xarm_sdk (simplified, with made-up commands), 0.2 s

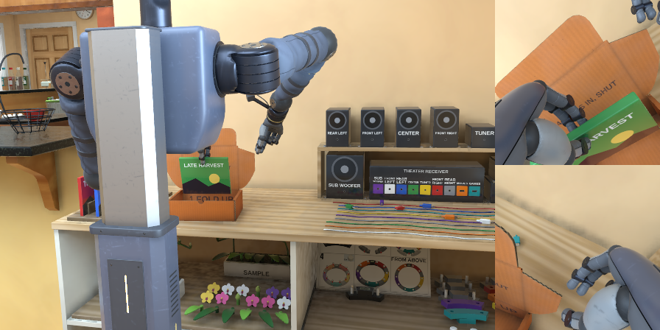R 687 -84 218, -4 37 -93, 99 12 0, 23, tips 15 27 125, 24 65 125, 6 66 125, -10 40 66, -21 39 60. L 573 84 198, 25 2 -97, -97 -8 -25, 8, tips 15 -36 124, 24 -58 125, 6 -59 125, -10 -43 56, -22 -42 51. Base. Camera -1089 -504 479, 95 25 -17, 25 -97 -3
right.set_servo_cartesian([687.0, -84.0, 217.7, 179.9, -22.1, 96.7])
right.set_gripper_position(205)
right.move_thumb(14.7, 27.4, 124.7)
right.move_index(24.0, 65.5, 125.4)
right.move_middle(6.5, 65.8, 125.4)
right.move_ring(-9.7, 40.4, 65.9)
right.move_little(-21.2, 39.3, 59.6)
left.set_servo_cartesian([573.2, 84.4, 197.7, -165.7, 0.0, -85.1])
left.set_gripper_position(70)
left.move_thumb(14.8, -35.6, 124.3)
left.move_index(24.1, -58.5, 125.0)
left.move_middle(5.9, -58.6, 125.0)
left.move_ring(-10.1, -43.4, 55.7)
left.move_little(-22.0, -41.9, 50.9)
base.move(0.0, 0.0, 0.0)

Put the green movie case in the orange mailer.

right.set_servo_cartesian([686.9, -83.6, 218.2, 179.9, -22.1, 96.9])
right.set_gripper_position(208)
right.move_thumb(14.8, 27.1, 124.7)
right.move_index(24.0, 65.6, 125.5)
right.move_middle(6.4, 66.0, 125.6)
right.move_ring(-9.6, 40.5, 65.5)
right.move_little(-21.0, 39.3, 59.7)
left.set_servo_cartesian([579.0, 84.7, 168.7, -159.9, -0.1, -85.7])
left.set_gripper_position(0)
left.move_thumb(16.2, -52.6, 118.3)
left.move_index(22.2, -50.5, 122.3)
left.move_middle(5.5, -50.8, 121.6)
left.move_ring(-10.3, -43.7, 55.5)
left.move_little(-21.6, -41.9, 51.0)
